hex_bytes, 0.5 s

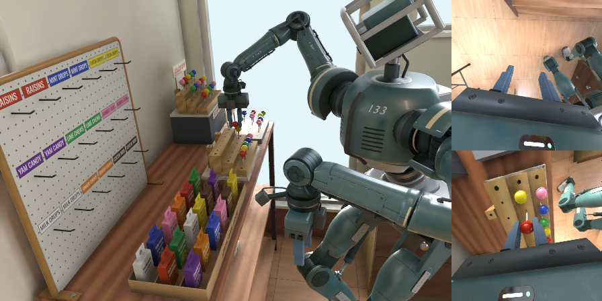R -9 536 1319, 1 100 -2, 97 -1 -23, 24. L 121 562 625, 0 100 0, 43 0 91, 53. Base. Camera 686, -4 44 90, 100 9 0

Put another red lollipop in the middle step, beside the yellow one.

7FF7F1843800800800CF7800800800800800800850800800800
